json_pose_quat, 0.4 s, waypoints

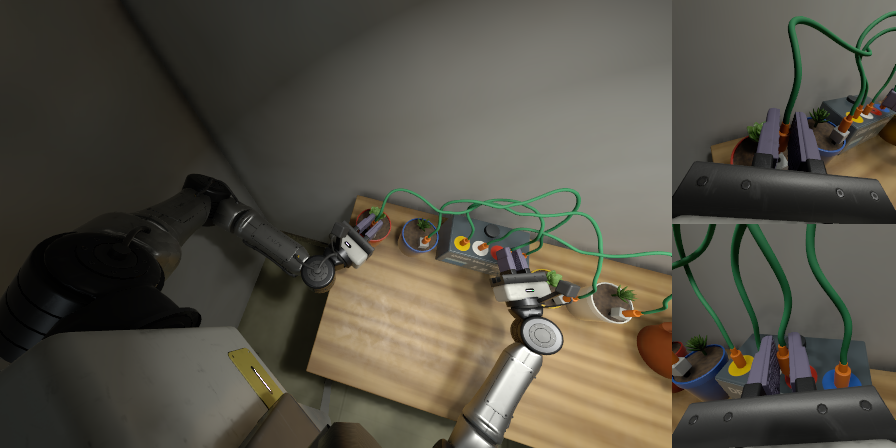R 590 -141 151, 66 76 0, 76 -66 0, 13. L 415 130 171, 100 -2 0, -2 -100 0, 13. Head 45 69. Camera 199 39 730, 26 26 -93, 71 -71 0
{"right": {"position": [0.590, -0.141, 0.151], "rotation": [0.294, -0.644, -0.293, -0.642], "gripper": 0.013}, "left": {"position": [0.415, 0.130, 0.171], "rotation": [0.010, 0.708, -0.008, 0.706], "gripper": 0.013}, "head": [0.786, 1.201]}

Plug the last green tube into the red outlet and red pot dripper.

{"right": {"position": [0.606, -0.141, 0.137], "rotation": [0.293, -0.645, -0.293, -0.642], "gripper": 0.000}, "left": {"position": [0.416, 0.128, 0.159], "gripper": 0.000}, "head": [0.789, 1.199]}
